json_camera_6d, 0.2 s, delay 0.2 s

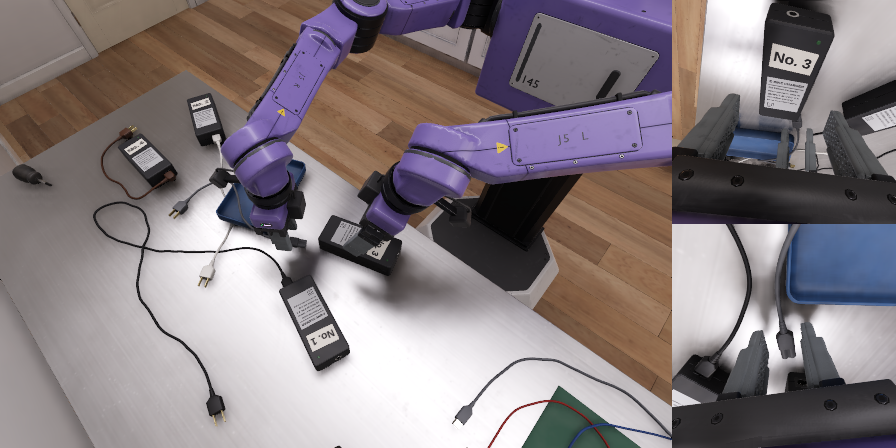R -90 19 664, 7 54 84, 14 -84 53, 34. L 48 1 596, -32 34 88, -44 77 -46, 84. Camera 594, -6 -54 -84
{"right": {"position": [-0.090, 0.019, 0.664], "rotation": [-0.988, -0.082, 0.134, 0.141, -0.837, 0.528], "gripper": 0.034}, "left": {"position": [0.048, 0.001, 0.596], "rotation": [0.837, 0.539, 0.098, -0.441, 0.769, -0.462], "gripper": 0.084}}

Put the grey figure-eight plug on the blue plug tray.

{"right": {"position": [-0.087, 0.029, 0.678], "rotation": [-0.986, -0.103, 0.129, 0.157, -0.833, 0.531], "gripper": 0.034}, "left": {"position": [0.049, 0.002, 0.596], "rotation": [0.837, 0.539, 0.098, -0.441, 0.769, -0.463], "gripper": 0.084}}
